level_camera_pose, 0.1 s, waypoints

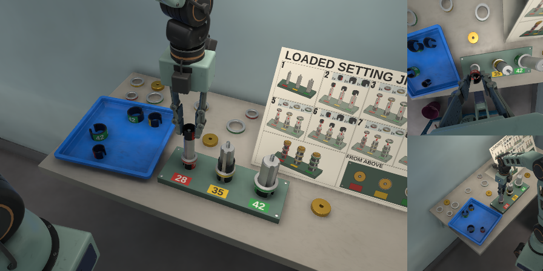R -20 499 541, 1 100 0, 96 -1 -27, 31. Base. Camera 653, 2 70 72, 100 -2 0
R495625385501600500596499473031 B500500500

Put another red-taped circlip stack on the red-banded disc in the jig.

R495632385501600500597499474000 B501500500
